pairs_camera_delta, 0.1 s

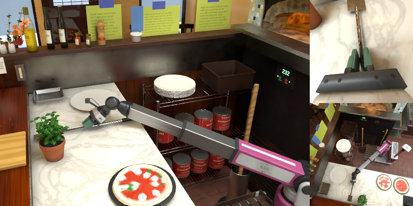R -370 118 1617, -78 63 -1, -37 -44 82, 15. Camera 1989, 1 -88 -47

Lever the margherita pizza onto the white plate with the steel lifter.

position x=+4 y=-9 z=-4 grip=-15
